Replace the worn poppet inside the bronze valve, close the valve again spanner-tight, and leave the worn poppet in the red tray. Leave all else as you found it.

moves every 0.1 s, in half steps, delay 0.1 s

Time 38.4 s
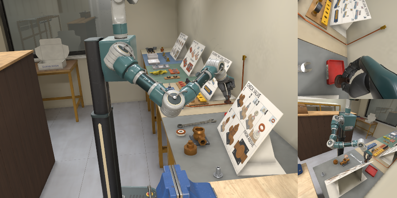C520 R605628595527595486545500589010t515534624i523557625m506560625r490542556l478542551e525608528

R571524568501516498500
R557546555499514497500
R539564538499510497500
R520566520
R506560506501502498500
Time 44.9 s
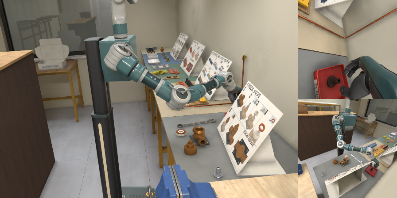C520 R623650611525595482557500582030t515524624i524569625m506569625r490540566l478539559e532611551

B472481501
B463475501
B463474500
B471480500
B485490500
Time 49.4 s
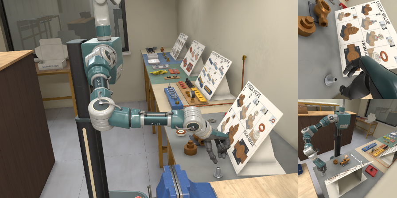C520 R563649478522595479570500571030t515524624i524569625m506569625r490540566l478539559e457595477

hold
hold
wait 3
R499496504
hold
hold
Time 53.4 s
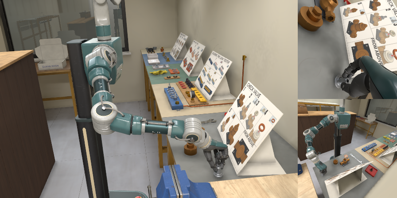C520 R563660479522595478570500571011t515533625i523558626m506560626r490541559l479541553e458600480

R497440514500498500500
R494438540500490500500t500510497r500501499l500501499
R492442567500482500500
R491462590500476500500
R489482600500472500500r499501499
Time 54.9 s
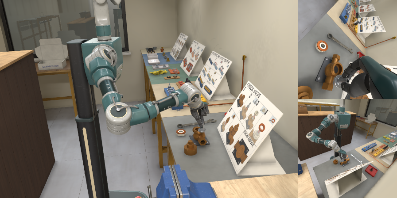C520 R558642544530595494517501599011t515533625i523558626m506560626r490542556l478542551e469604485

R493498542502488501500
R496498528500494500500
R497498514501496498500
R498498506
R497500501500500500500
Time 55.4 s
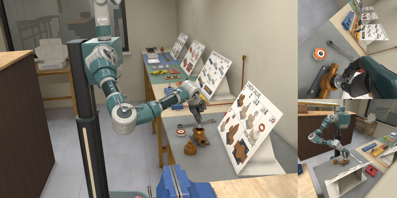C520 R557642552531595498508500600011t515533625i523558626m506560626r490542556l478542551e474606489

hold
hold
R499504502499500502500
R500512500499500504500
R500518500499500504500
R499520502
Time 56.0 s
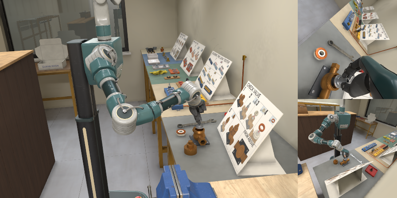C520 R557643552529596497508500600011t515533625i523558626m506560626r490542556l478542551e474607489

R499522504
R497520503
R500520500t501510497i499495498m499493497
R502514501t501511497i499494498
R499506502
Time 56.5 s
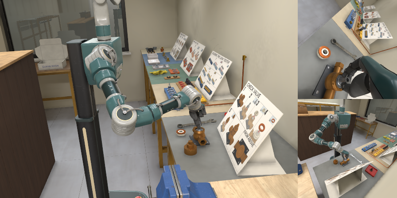C520 R557649552528596497508500600011t515534625i524559626m506559626r490542556l478542551e474609490

Rm500494497l500500499
Rt500512496i499493498
Rr500501500
Rt500509497i499495498m500496498
Rt500503499i499499499m500499499r501500500
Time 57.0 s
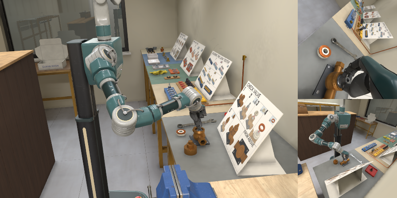C520 R557649552529596497508500600010t516533624i524558625m506559626r490543556l478542551e474609490

Rt500499500i500501500m500501500r500499500
Rt500499500i500502500m500501500
Rt500498500i500502500m500502500
Rt500498500i500503500m500502500
Rt500495500i500506500m500506500r500500501l500500501
Rt500490500i500511500m500511500r500499502l500499503
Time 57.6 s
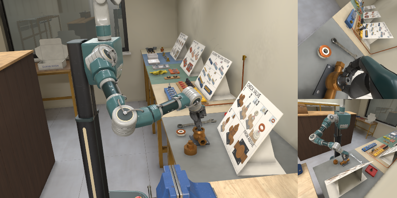C520 R557650552529596497508500600016t516530625i524562625m506561626r490542556l478542551e474609490

Rt500486500i500514500m500515500r500499506l501498506
Rt500484500i500517500m501517500r500499505l501497505
Rt500487500i500514500m501513500l501498505
Rr500500502l500500502
Ri500503500r500500502l500500502
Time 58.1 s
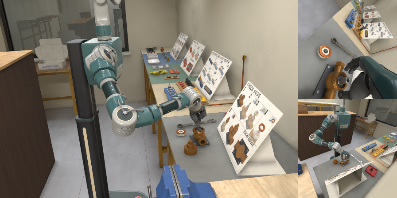C520 R557650552529596497508500600056t515512625i524583626m506582626r490541562l478539557e474609490

Rr500500502l500500502
Rr500500502
R499498502r500500502l501500501
R499496502
R499488504
R497480503
R496466505499500502500
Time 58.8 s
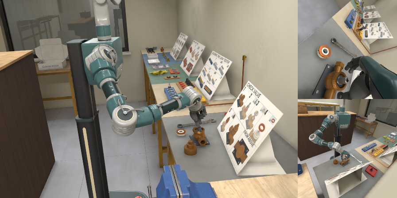C520 R557649552529596497508500600060t515509625i524584626m506584626r490541565l479539560e474609490

R490458509501500504500e510480491
R473474526502504511500
R455498543502506518500
R444516554503506522500
R441526557504508523500
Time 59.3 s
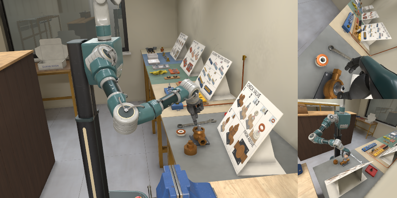C520 R552643557521598498511500599060t515509625i524584626m506584626r490541565l479539560e475606489

R444528554504508523500
R448528549503506520500
R462532535501504515500
R475534523501502509500
R487530512
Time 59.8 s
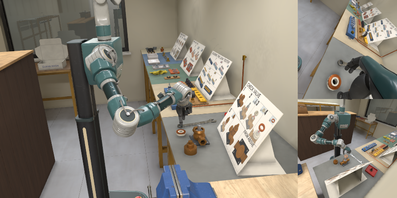C520 R538650570502600499517500599060t515509625i524584626m506584626r490541565l479539560e475611493

R496520505
R499510502500500500500
hold
hold
R499516502
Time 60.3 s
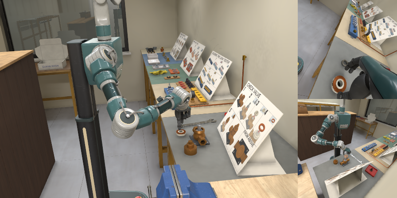C520 R536655571500600500517500599060t515509625i524584626m506584626r490541565l479539560e474613494

R499534502
R499546502
R499546502
R497534501
R499518502
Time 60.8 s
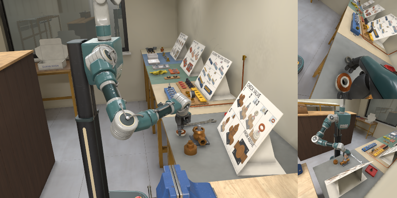C520 R536664571500600500517500599060t515509625i524584626m506584626r490541565l479539560e472616495

R499508502
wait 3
Rm500501500
R497500501
hold
R497502501
hold
Rm500501500
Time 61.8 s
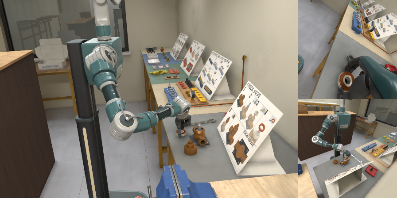C520 R536667571500600500517500599060t515509625i524584626m506585625r490541565l479539560e472617496

Rt499500500
Rt500504500i500495500m500495500
hold
Ri500495500
Rt500504500i500495500m500495500
Rt500504500i500495500m500495500
Rt500504500i500494500m500495500
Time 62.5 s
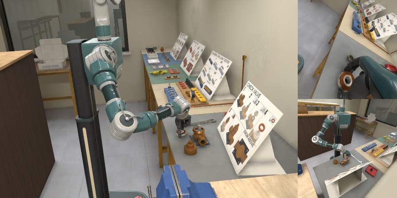C520 R536667571500600500517500599052t515511625i524577626m506579625r490541565l479539560e472617496

Rt500505500i500494500m500495500
Ri500494500m500495500
Rt500502500i499498500m500499500
Rt500507499i499497499m500498499r500500499l500500499
Rt500512499i499495499m500496499r500500497l500500497
Rt501513498m500495498l501500497
Rt501514499i499493499m500493499r500500497
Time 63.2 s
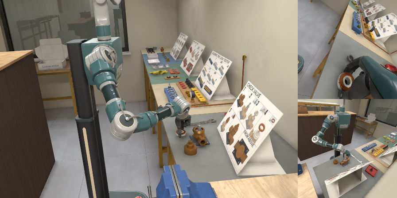C520 R536667571500600500517500599046t515513625i524573626m506575625r490541564l479539558e472617496

Rr500500497l501501498
Ri499492499l500500498
hold
Rt501513498m500494498r500501497l500500498
R499494502
R499482502
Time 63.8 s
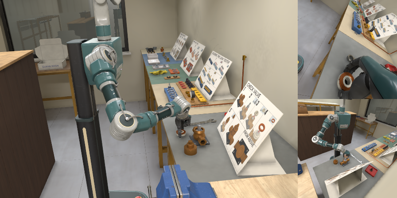C520 R536667571500600500517500599045t515513625i524573626m506575626r490541560l479540555e472617496

R499464502r500501498l500501498
R497446501
R503428499
R508414495i499493499r499501499l500501499
R524414481
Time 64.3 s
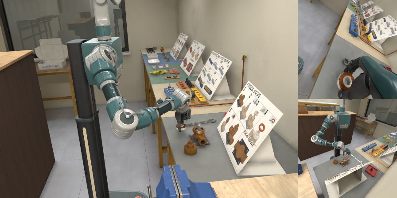C520 R537656570500600500517500599045t515513624i524573626m506574625r490542557l478541552e473613494

R543428463
R557452448
R563476444
R559494449
R550500456
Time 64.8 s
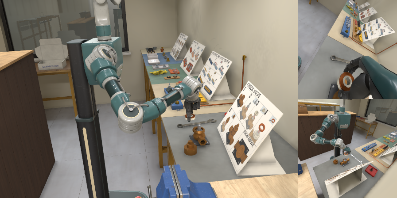C520 R549640559500600500517500599045t515513624i524573626m506574625r489543556l478542551e480606492

R534504470
R517510487
R505512498
hold
R497500501
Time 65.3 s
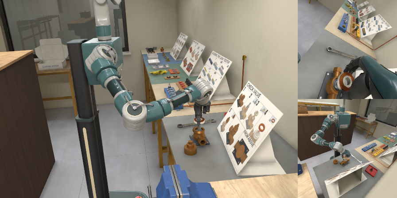C520 R557642552500600500517500599045t515513624i524573626m506574625r489543556l478542551e484606494

hold
hold
R499506504499500502500
R499512504
R499518504501500503500
R499522502
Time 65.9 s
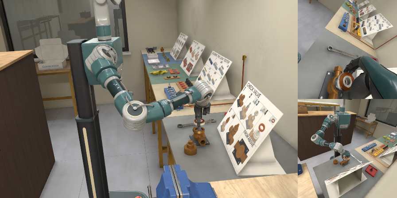C520 R557644552499600500517500599045t515513624i524573626m506574625r489543556l478542551e484606494

R499526502
R497524503
R497520503
R499516502
R499512502
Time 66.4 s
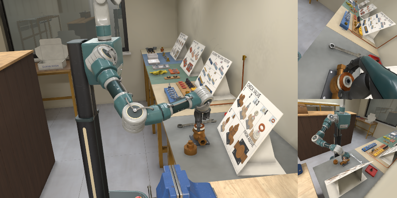C520 R557651552498600501517500599045t515513624i524573626m506574625r489543556l478542551e483609495

R499508502
hold
R497502501
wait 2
R499498502
hold
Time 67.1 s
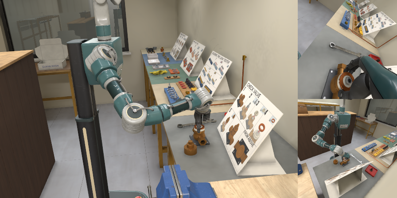C520 R557652552499600501517499599045t515513624i524573626m506574625r489543556l478542551e483609496

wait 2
R497500501t500512499i500494498
Rt500505500i500497500m500498500
R497502501t500499500i500501500m500501500
hold
Rt500498500i499502500m500502500
R497502501t500498500i500502500m500502500
Rt500496500i500504500m500504500
Rt500492500i500513500m500511500r500499502l501498502
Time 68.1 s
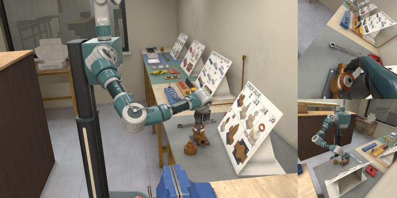C520 R557652552498600501517500599050t515511624i524575626m506577625r489543556l478542551e483609496

Rt500492500i500514499m500512500r500498506l500499503
Rt500495500i500510499m500509500r500499504l501498506
Rt500499500r500499503
Rt500501500r500500502l500500503
Rl500500502
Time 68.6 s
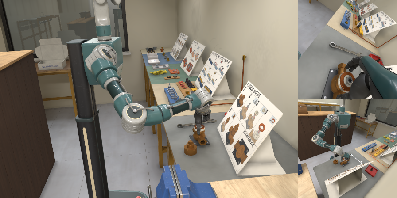C520 R557652552498600501517500599071t515503624i524589625m506589625r490541561l478539557e483609496

R499498502r500500502
Rr500500502
R499492502r500500502l501500501
R497482503r500500502l501500501
R497468501
R497454501
R488450485500498500500r500499501
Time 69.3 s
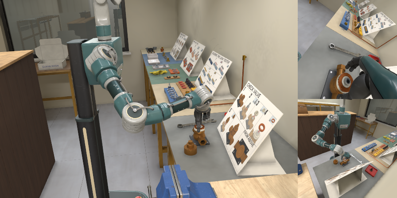C520 R557649552498600501517500599071t515504624i524589625m506590625r490541565l479539559e483608495

R474456461498496499500
R461474437499494497500
R455490426501494498500
R455498424500492500500
R458500429500492500500
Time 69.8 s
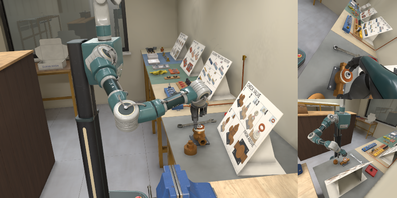C520 R550640540500600500513500599071t515504624i524589625m506590625r490540566l479539559e475602487

R465510445
R474524461500496500500
R486528480
R494522494
R497514501
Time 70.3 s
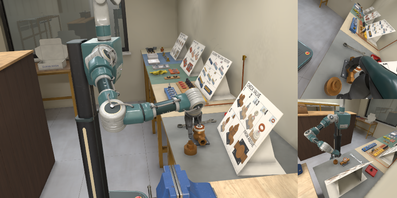C520 R542644526500600501509499600071t515504624i524589625m506590625r490540566l479539559e465599481

hold
hold
hold
hold
R499514502
R499534502498502499500
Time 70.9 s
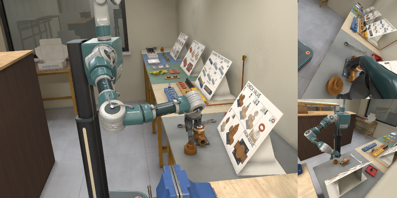C520 R542646526500600501508499600071t515504624i524589625m506590625r490540566l479539559e465600482

R499556502
R499566502
R499560504500500500500
R497550503
R497532501
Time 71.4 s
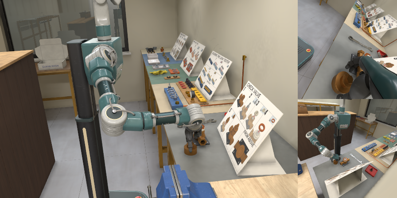C520 R543661526500600500509500600071t515504624i524589625m506590625r490540566l479539559e465605484

R497518501
hold
hold
hold
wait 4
Rt500505500i500494500m500495500
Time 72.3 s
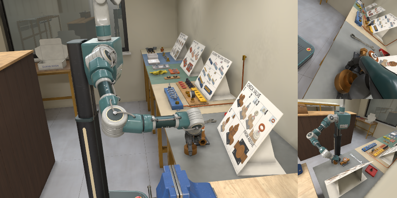C520 R542665526500600500509500600071t515504624i524589625m506590625r490540566l479539559e465607485

hold
Ri500494500m500495500
Rt500504500i500494500m500495500
Rt500504500i500495500m500495500
Rt500504500i500495500m500495500
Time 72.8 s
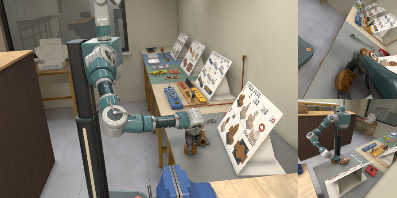C520 R542665526500600500509500600058t515510624i524582625m506583625r490540566l479539559e465607485

Rt500499500i500499500m500499500
Rt500509499i499496500m500496499r500500499l500500499
Rt501520498i499491499m500491498r500500497l500500497
Rt502527495i499487498m500488497l501500497
Rt502526496m500488497r500500497
Rt502527495i498485498m499485497r500500497l501501498
Rl501500498
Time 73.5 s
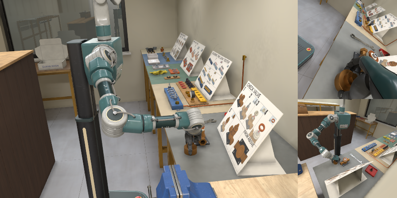C520 R542665526500600500509500600053t515513624i525580625m507581625r490540563l479539556e465607485

Rr500500497l500500498
Rm500486497r500501497l500500498
R499492502
R499480502t501527495i499486498r500501497l500501498
R499464502e502482490
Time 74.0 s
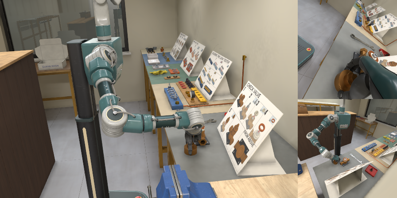C520 R542664526500600500509500600052t515512624i524579625m506580625r490541559l479540553e465606485

R497448503e501476485
R500432506500498500500r500501499l500501499e507476488
R504418512500494500500
R511418523500486500500
R519432537500476500500r500501499
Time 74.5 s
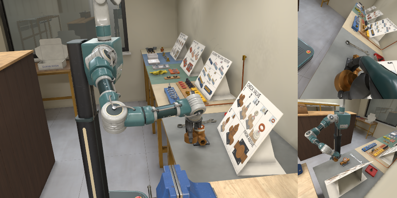C520 R543648527500600500506500600052t515512624i524579625m506580625r490542557l478541551e466601483

R525454548500470500500
R526476552500468500500
R526492552500468500500
R526498552500468500500
R525498549500470500500
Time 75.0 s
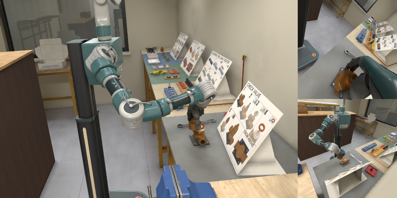C520 R550640540500600500478500597052t515512624i524579625m506580625r490542556l478541551e482602490

R523496547500470500500
R519498541500474500500
R515498535498478499500
R512498526498484499500
R508496518501490498500
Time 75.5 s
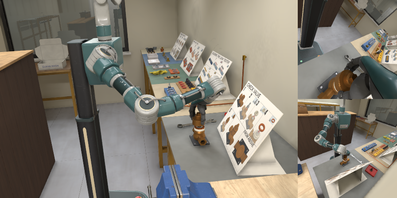C520 R556640550500600500455500589052t515512624i524579625m506580625r490542556l478541551e496603501

R502498511
R500496506500498500500
hold
hold
R497498501
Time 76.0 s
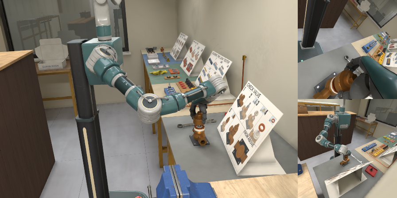C520 R557640552500600500451500587052t515512624i524579625m506580625r490542556l478541551e498603503

hold
hold
R497498501
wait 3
R497504501501500498500
R497510501
R497516501501500498500
R497520501
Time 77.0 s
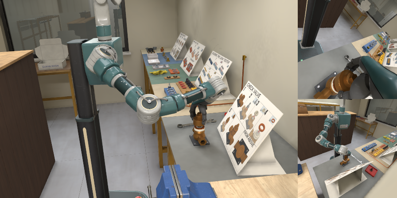C520 R557642551501600501451500587052t515512624i524579625m506580625r490542556l478541551e498604503

R497524501
R497522501
R497520503
R497516503
R497512501
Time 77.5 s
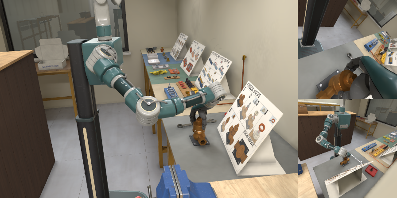C520 R557648551501600501452500587052t515512624i524579625m506580625r490542556l478541551e496606504

R499506502
hold
hold
R499502502500516500500
R499502502500532500500
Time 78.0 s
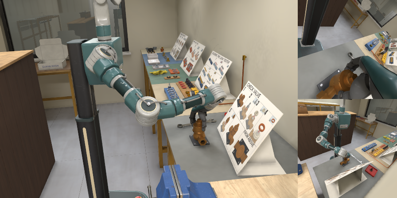C520 R557650551501600501451500587052t515513624i524579625m506581625r490542556l478541551e496606504

R497502501500538500500
R499502502500538500500e471504479
R499502502500538500500
R499502502500538500500
R500500500500538500500
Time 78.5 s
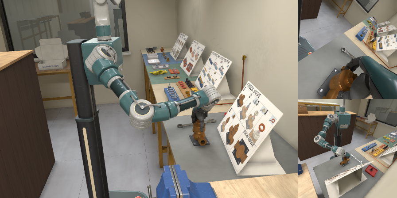C520 R557650552501600500481500598052t514513624i525579625m506581625r490542556l478541551e490608499

R500500500499538497500
R500502500499538497500
R500500500500538500500
R500500500500538500500
R500500500500536500500
